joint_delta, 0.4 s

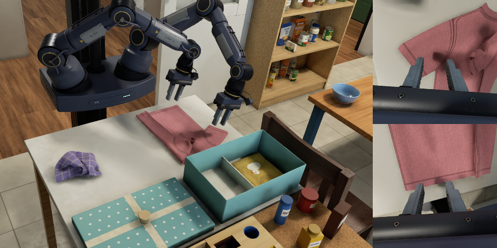R joints -59 71 3 66 -22 78 71, 325 208 68, 1 -31 -95, 2 -95 31, 35. L joints 23 44 14 75 -14 61 -4, 556 288 66, 1 -31 -95, 3 -95 31, 36. Torso joints 463. Base. Camera 1499 -562 945, -66 48 -58, 53 84 10

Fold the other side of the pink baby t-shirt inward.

R530481534552494373509503 L444502437511416475558504 T499 B500500500
